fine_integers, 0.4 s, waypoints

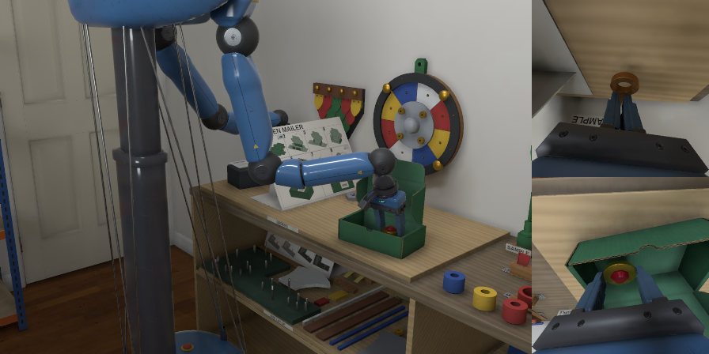R 413 -495 85, 32 5 -94, -14 99 0, 54. L 712 216 81, 49 -10 -87, 21 98 0, 9. Base. Camera -803 -1442 685, 60 75 -29, 78 -62 0
41304,-49512,8529,-1981,28014,400,5401,71217,21643,8112,2718,26063,-736,867,0,0,0

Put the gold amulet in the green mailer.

41262,-49579,4212,-1966,28011,392,6901,71224,21633,8109,2694,26064,-715,0,9,13,2
